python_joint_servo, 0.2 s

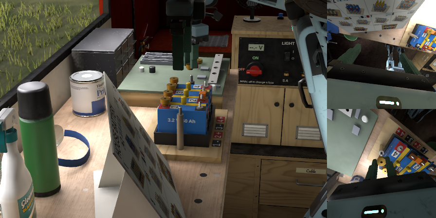R joints 117 34 -89 113 99 -92 -145, 417 -118 181, 0 0 -100, -69 72 0, 23. L joints 3 127 36 111 -51 92 -142, 375 339 345, 0 0 -100, 0 -100 0, 110. Torso joints 467. Base. Camera 229 1389 669, 16 -91 -39, -99 -17 -2
right.servo_j([2.050, 0.597, -1.560, 1.977, 1.724, -1.609, -2.524])
right.gripper.move(0.023)
left.servo_j([0.060, 2.209, 0.634, 1.933, -0.893, 1.602, -2.479])
left.gripper.move(0.110)
torso.move(0.467)
base.move(0.000, 0.000, 0.000)

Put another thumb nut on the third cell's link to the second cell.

right.servo_j([2.063, 0.471, -1.539, 1.996, 1.752, -1.596, -2.711])
right.gripper.move(0.000)
left.servo_j([0.061, 2.209, 0.634, 1.934, -0.892, 1.602, -2.478])
